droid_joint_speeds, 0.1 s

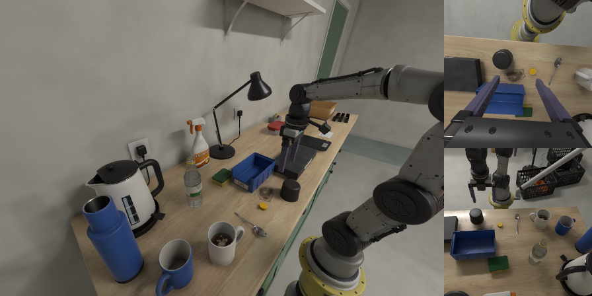R joints 23 -16 8 113 1 75 -22, 220 -91 189, 0 1 -100, 2 100 1, 80. Camera 61 432 523, 58 -65 -48, -74 -67 0

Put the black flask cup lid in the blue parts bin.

[0.58, 0.07, 0.24, 0.23, 0.00, -0.54, -0.59, 0.00]
